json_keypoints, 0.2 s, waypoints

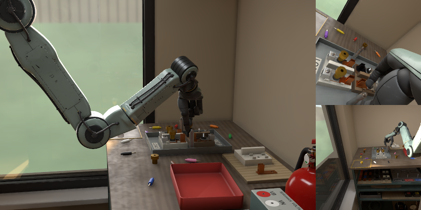R 636 149 118, 10 6 -99, 45 89 10, 19, tips 19 29 149, 20 83 150, 8 52 89, -13 48 80. Base. Camera 219 -1144 500, 22 95 -22, 97 -23 0
{"arm": {"points": [624.0, 142.6, 236.8, 627.3, 131.9, 115.7, 644.8, 166.8, 119.4], "thumb": [19.5, 29.4, 148.8], "index": [19.9, 83.2, 150.0], "middle": [8.3, 52.1, 89.2], "ring": [-13.4, 48.2, 79.6]}, "base": [0.0, 0.0, 0.000]}

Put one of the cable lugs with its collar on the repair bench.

{"arm": {"points": [669.0, 160.3, 239.2, 680.3, 152.9, 118.3, 694.2, 189.4, 123.8], "thumb": [19.5, 29.5, 148.8], "index": [19.8, 82.9, 150.0], "middle": [8.3, 52.3, 89.4], "ring": [-13.4, 48.5, 79.1]}, "base": [0.0, 0.0, 0.001]}
